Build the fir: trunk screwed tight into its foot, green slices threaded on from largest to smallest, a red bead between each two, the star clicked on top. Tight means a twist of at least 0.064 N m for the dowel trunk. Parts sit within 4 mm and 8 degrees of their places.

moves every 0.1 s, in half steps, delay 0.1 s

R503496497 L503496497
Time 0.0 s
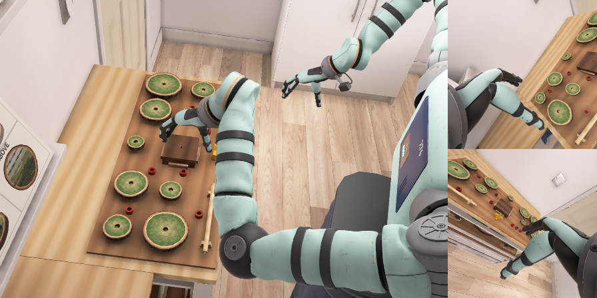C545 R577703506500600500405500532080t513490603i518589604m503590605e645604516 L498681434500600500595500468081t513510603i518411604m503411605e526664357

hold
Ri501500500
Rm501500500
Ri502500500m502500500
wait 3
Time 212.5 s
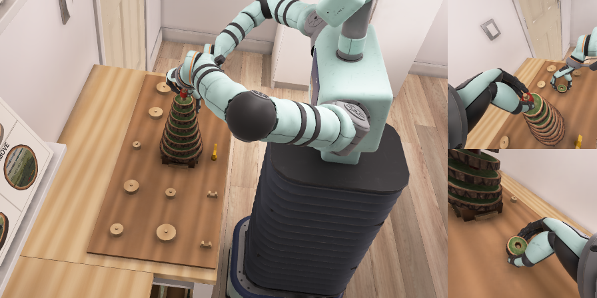C545 R498760548512591461404500471039t513512605i520564606m506564605e562698625 L494702504521594527581499442019t513478605i518447606m503447605e527638411

Rt500502500 L501510498
L501506498e498498506
R503492500m500499500 Le499496504
R503484500t500502500
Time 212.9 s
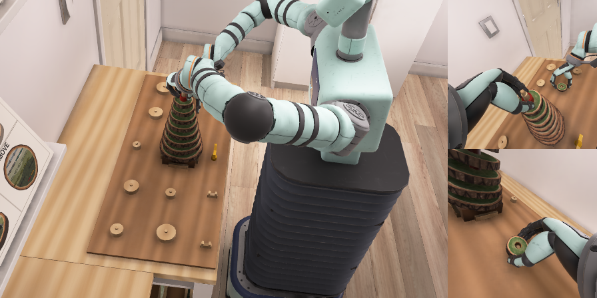C545 R498760548512591461404500471040t513512605i520565606m506564606e562698625 L494705504521594527581498442019t513478605i518446606m503447605e527639412

R501476498i500499500
R501470498
R501464498t500502500
R503466497500498500500
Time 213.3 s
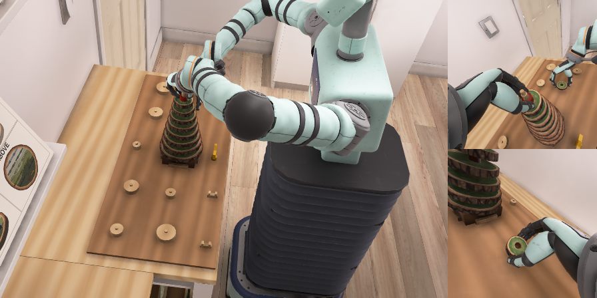C545 R498755548512591461404500471040t513511605i520565606m506565606e562696626 L494705504521594527581498442019t513478605i518446606m503447605e527638412

R503480500
R503492500
hold
hold
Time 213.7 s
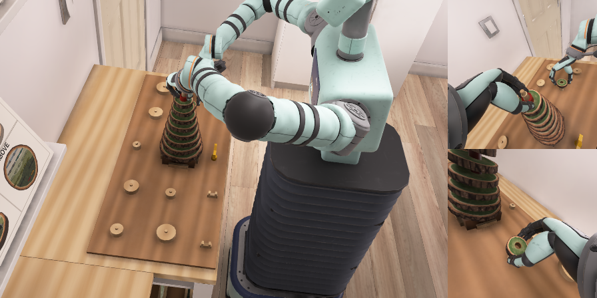C545 R498751548512591461405500470040t513511605i520565606m506564606e562693627 L494705504521594527581498442019t513478605i518446606m503447605e527638412

R501486493
R500474487 L503494497t500499500i500501500
R498462483 L494490488t500501500i500499500m500499500
R496454479 L488484477t500502500i500498500m500498500
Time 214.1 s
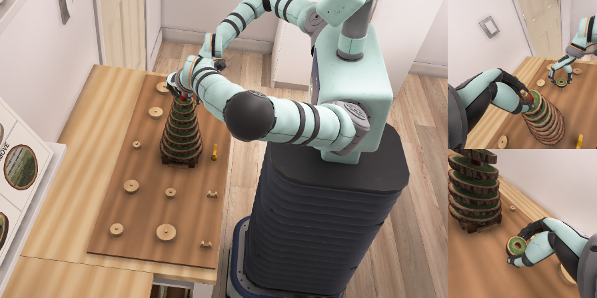C545 R498749547512591461405500470040t513511605i520565606m506565606e561692626 L494705503521594527581498442019t513478605i518446606m503447605e527638412

R496446473 L488474467499498502500t500503500i500498500m500497500
R495438468 L495460465495496503500t500504500i500495500m500495500
R495432468 L528446487491490505500t500505500i500493500m500492500
R497430469 L566440514488486506500
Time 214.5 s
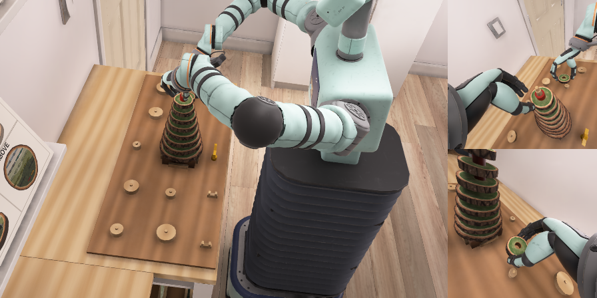C545 R496736540512592462405500470040t513511605i520565606m506564606e557687625 L492698497519595525583498444026t513481605i518443606m503443605e530637407

R495430471 L584446527484484507500t500502500
R495432471 L585468528481482508500
R494432469 L567518518481480508500
R494432467 L545568508482480506500
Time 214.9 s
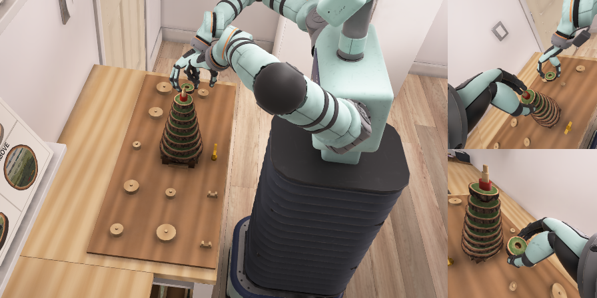C545 R495721534512591461405500470040t513511605i520565606m506564606e551681622 L508690502510598515590497456033t513484605i518438606m503438605e538623414

R491432467 L530592501485484506500
R492432465 L522598498485484506500e462508588
R495432465 L521598499485484506500
R496434463 L526596500487486507500
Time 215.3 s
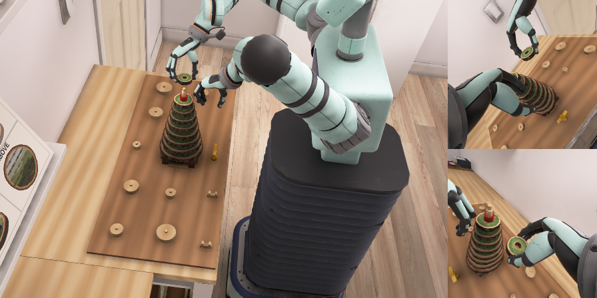C545 R493707526512592462405500470040t513511605i520565606m506564606e545673617 L514711502505600504595497468034t513484605i518438606m503438605e533620431

R493446458499500502500 L526598500487486507500
R491462454 L523596500487484507500
R493476458 L517584498489486507500
R495484465 L514570498492490504500
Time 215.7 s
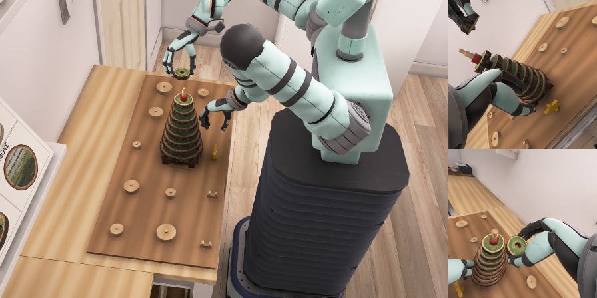C545 R491697517512591461405500470040t513511605i520565606m506564606e539667610 L519733502500600493598499479034t513484605i518438606m503438605e524630454

R497490472 L511552499496494502500
R498494478 L510536498496496502500
R498496483 L505524497
R500496487 L504518498
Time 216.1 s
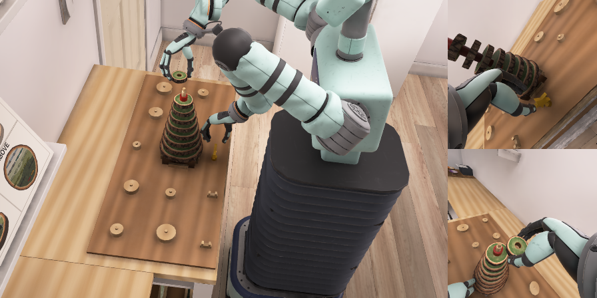C545 R490695512512591461405500470040t513511605i520565606m506564606e535666605 L520744502498599489599500484034t513484605i518438606m503438605e521640466

R501498493 L501510498
R501498496 L501506498
R501498496
hold
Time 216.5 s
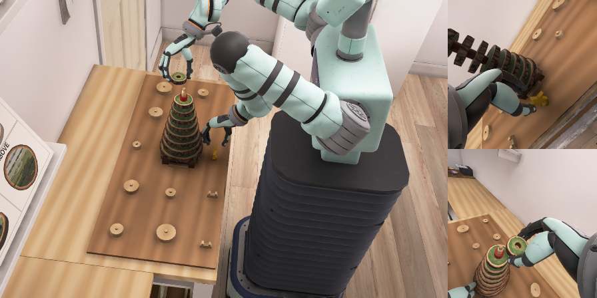C545 R489695511512591461405500470040t513511605i520565606m506564606e534666603 L520747502498599489599500484034t513484605i518438606m503438605e520643468

hold
hold
Le478528467
Re498504499 Le457568429
Le454592417
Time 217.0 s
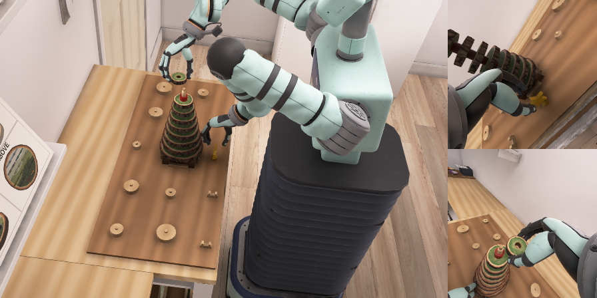C545 R489695511512591461405499470040t513511605i520565606m506564606e534666603 L521747502498599489599500484034t513484605i518438606m503438605e518645465

Le463596419
Le475602429
Le486608432
Le496612438
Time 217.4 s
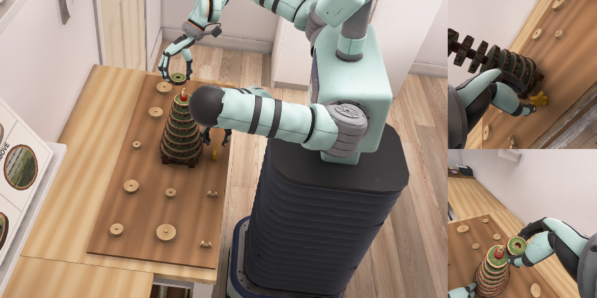C545 R489695510512591461405500470040t513511605i520565606m506564606e534666603 L520747502499599489599499484034t513484605i518438606m503438605e510665449

Le507616447
Le516618454
Le525606463
Le519566479
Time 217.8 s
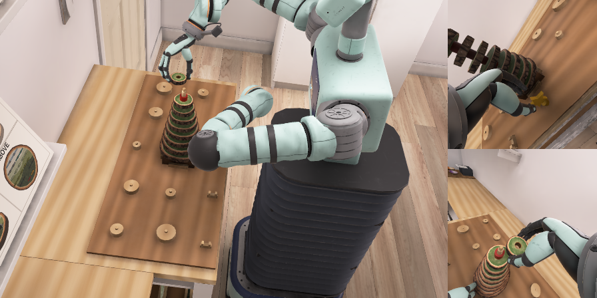C545 R489695510512591461405499470040t513511605i520565606m506564606e534666603 L520747502499599489599499484034t513484605i518438606m503438605e511689437

hold
hold
R503496500
hold
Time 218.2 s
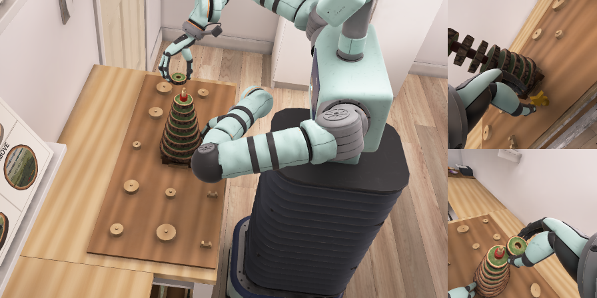C545 R489695511512591461405500470040t513511605i520565606m506565606e534666603 L520747501498599489599500484034t513484605i518438606m503438605e513697435

R509498492503500500500 L503506500t500492500i500507500m500505500
R519498477 L502522501
R524496470504500501500 L503532500t500492500i500507500m500505500
R520498475506500499500 L503532500t500494499i500507499m500505500
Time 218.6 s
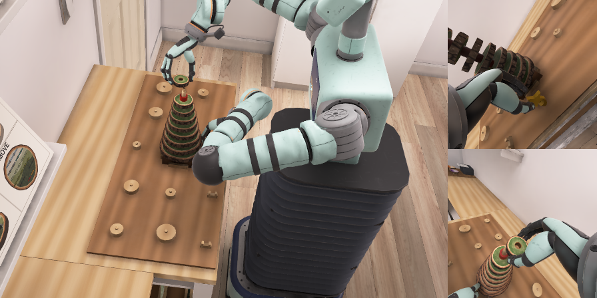C545 R491695508512592462405500470040t513511605i520565606m506564606e533665602 L520751502499599489599500484023t513478605i518443606m503442605e514700435

R514500483 L503524500t500494500i500507500m500505500
R508502491 L501514498t500495500i500506500m500505500
R504506498 Lt500495500i500505500m500505500
R502514501 Lt500494500i500507500m500505500
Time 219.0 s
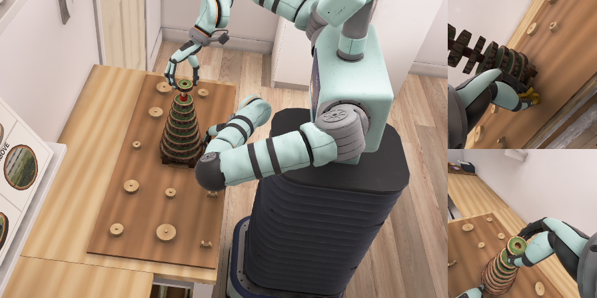C545 R494696504512593464405501470040t513511605i520565606m506564606e531664599 L520756502498599489599500484010t513472605i518451606m503448605e516704434

R503518500 L503498500t500494500i500506500m500505500
R504522498 Lt500499499i500501499m500505500
R503522500 Lt500496499i500505499m500501500
R501516498 Lt501491497i499507497m500501499
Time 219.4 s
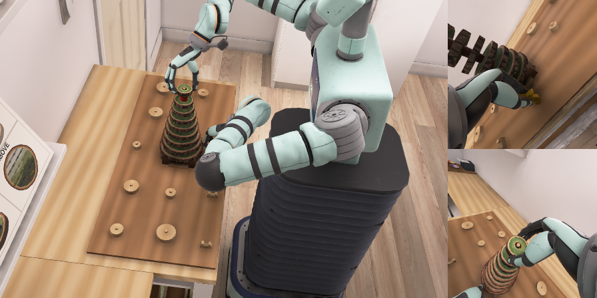C545 R494701505512593464405501470040t513511605i520565606m506565606e531667599 L520756502498599489599500484005t512471605i518453606m503452606e516704434

R501508498 Lt501487496i499510497m500502498
Lt501486495i499511496m501503498
Lt502486495
Lt503485495i500507497
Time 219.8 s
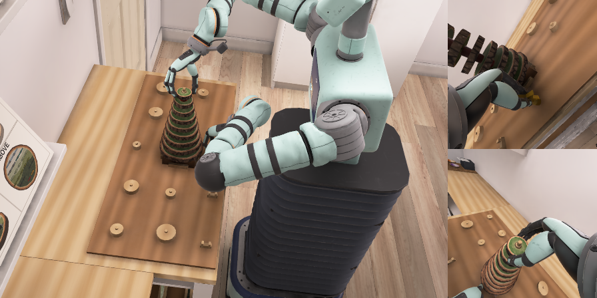C545 R494703505512593464405501470040t513511605i520565606m506565606e531668599 L520756502498599489599500484004t511471605i518457606m503452605e516704434

Lt504485495
hold
L502494501
L502488501
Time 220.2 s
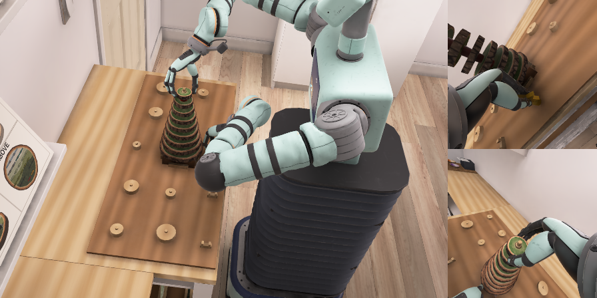C545 R494703505512593464405501470040t513511605i520565606m506565606e531668599 L520756502498599489599500484004t511471605i518457606m504452605e516704434

L503480500
L501472498t505485495
L501466498
L503464500
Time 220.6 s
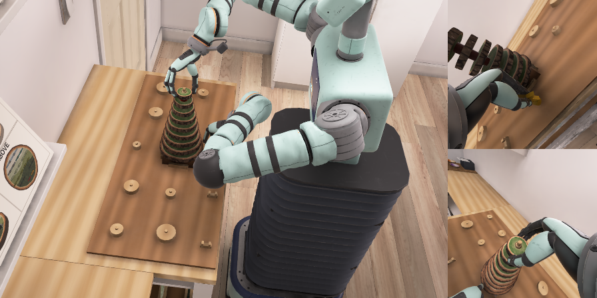C545 R494703505512593464405501470040t513511605i520565606m506565606e531668599 L520752502498599489599500484004t511471605i519457606m504452605e515702434

L503474500
L503486500
hold
hold
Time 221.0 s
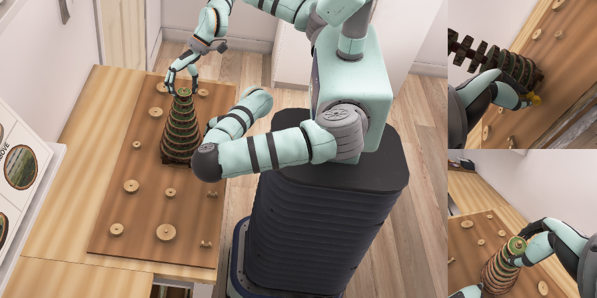C545 R494703505512593464405501470040t513511605i520565606m506565606e531668599 L520747502498599489599500484004t511471605i519457606m504452605e513698435

Lt506484495i499505498m499504498
Rt500501500m500499500 L500488500
R503496500t501500500i500499500m500499500 L497472500
R501492506t500499500i500501500m500501500 L493446499
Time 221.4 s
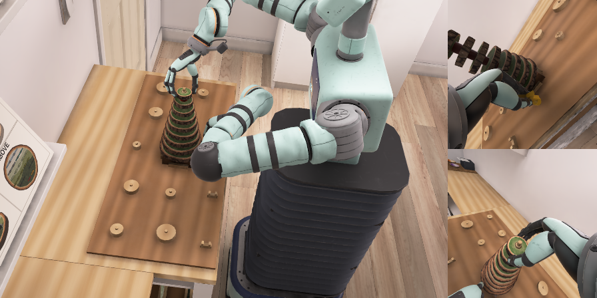C545 R494703505512593464405501470041t513511605i520565606m506565606e531668599 L520746502498599489599500484004t512471605i518457606m503452605e513697435

R497488516t500498500i500502500m500502500 L487420497500498500500i499506497m501502499e487438497
R494484533t499497500i500503500m500503500 L483404499500496500500e488424496
R489482552t500497500i500504500m500504500 L482396501e492416494
R490484569499504502500t500495500i500507500m500507500 L482392501500498500500e499414492
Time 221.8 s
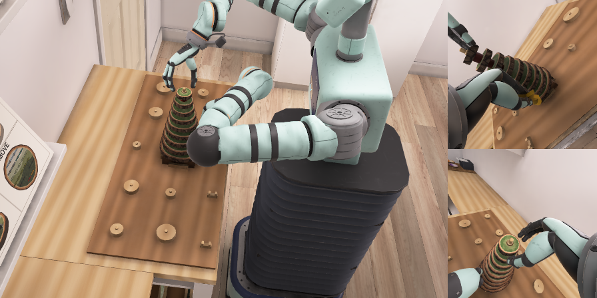C545 R492701510512593464405501470045t513509605i520567606m506567606e533668602 L516728502499599490599500485004t513471605i518456606m504452605e510683435

R499488584497506500500t500497500 L483392499500496500500e503418490
R505490589497508500500 L483392499e509422489
R509490584497508500500i500501499 L481394498e513428487
R509492569498506499500 L475396496499498502500e514438488
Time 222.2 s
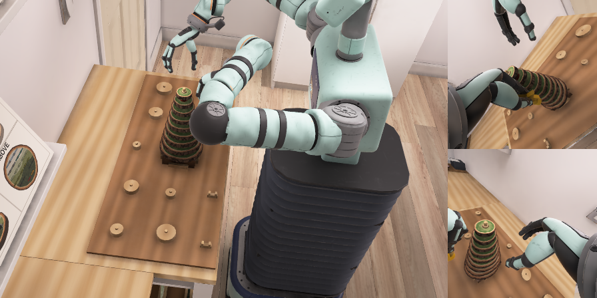C545 R491699529509592461403500475054t513506605i520573606m506573606e543667615 L512705502499600490599500487004t513471605i518456606m504452605e511664433

R507496549500504500500t500501500 L467400496499496502500e513450493
R503496528500504500500m500500499 L455424495500496500500e508476493
L443466495e497518495
L441492494500498500500e491536498
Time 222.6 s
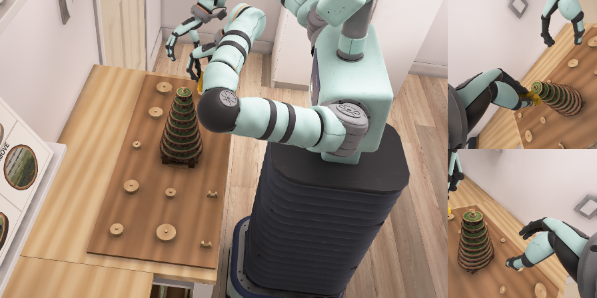C545 R492698538508591460402499478054t513506605i520573605m506573605e553666622 L503687501499599490599500489004t513471605i518456606m504452605e514653430

L454500494
L473504496
L484500497
L491500498
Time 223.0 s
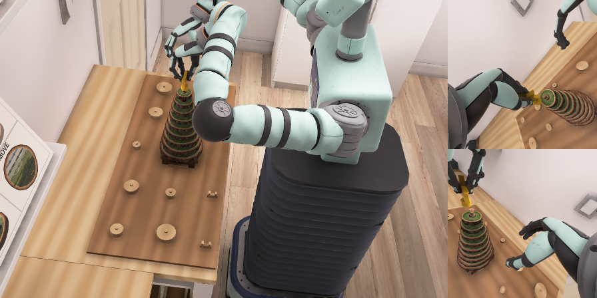C545 R492698538509591460402500478054t513506605i520573605m506573605e553666622 L494687500500599490599499490004t513471605i518456606m504452605e513658430

L496500499
L497500497
R501498498 L500498497
hold
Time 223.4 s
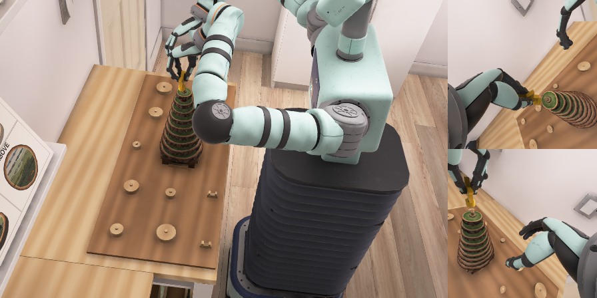C545 R492698538509591460402500478054t513506605i520573605m506573605e553666622 L492687500499599490599500490004t513471605i518456606m504452605e512660430

hold
L506496505500490500500
L510496513500482500500
L509496518500480500500
L507498513501482498500
